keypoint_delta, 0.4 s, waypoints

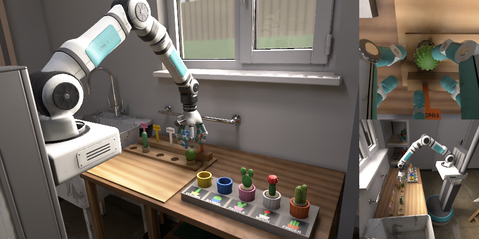R 23 471 1126, 0 100 -1, 0 1 100, 64, tips 0 -40 147, 38 -12 147, 23 32 147, -23 32 147, -38 -12 147. Base. Camera 1383, -2 31 95, 100 7 0

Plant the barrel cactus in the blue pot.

R491523513500500498499499507t500501500i500500500m500499500r500500500l501500500
